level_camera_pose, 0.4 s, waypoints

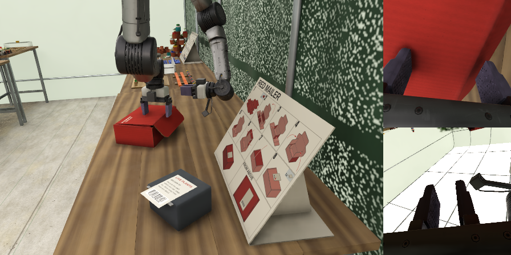R -42 327 1198, -94 4 34, -34 -3 -94, 25. L -154 381 1077, -1 100 0, 95 2 -30, 90. Base. Camera 1277, -2 39 92, 100 4 0
R490582549406504534466497406025 L462595519499600500595502470090 B500500500

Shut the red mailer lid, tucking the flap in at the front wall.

L460588520500600500595500469094
